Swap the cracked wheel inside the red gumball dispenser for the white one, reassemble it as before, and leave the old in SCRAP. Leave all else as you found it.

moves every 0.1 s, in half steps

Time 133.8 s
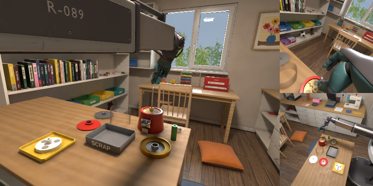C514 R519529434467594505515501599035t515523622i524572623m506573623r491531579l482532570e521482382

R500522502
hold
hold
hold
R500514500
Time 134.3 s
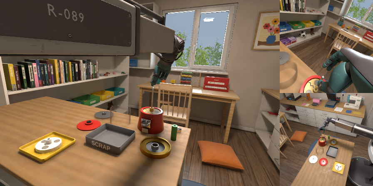C514 R519531434467594505515501599035t515523622i524572623m506573623r491531579l482532570e522485382

R500532500
R500558500500502500500
R502576502
R502590502
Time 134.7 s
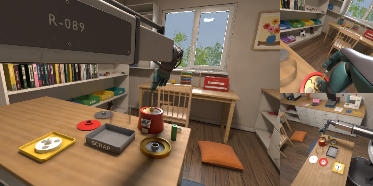C514 R519542434467594505516501599035t515523622i524572623m506573623r491531579l482532570e521494382

R502596500
R502592500
R500580500t500502500i500495500m500497500
R500558500502500498500t500506500i500492500m500494500
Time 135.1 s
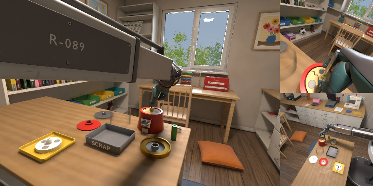C514 R519561434467594505516501599033t515523622i524571623m506572623r491531579l482532570e522510382

R500538500t500509500i500492500m500494500
R502518500t500505500i500493499m500494500
Rt500505500m500494500
Rt500502499i500498500m500499499r500500499
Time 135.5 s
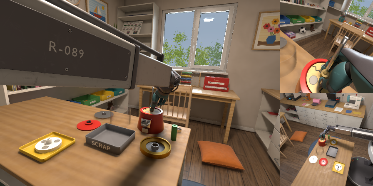C514 R519566434467594506516500599018t515530622i524562623m506564623r491531579l482532570e521515382

R500500502t500506498i500497500m500498499r500499497l501500499
Rt501508497i499496499m500498498r500499496l501499496
Ri499495499m500496499r500499496l502499496
Rt501508498i499495499r500499496l502499496
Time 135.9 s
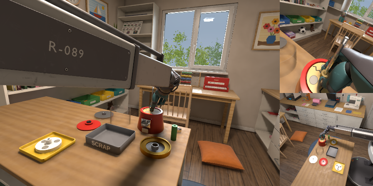C514 R519566434468594506516500599016t515531622i523561623m506563622r491531575l482531567e521515382

Rr500499496l502500496
Rt501509498r500499496l501499496
Rt501509497r500499496l501499496
Rt501510497m500497499r500499496l500499496
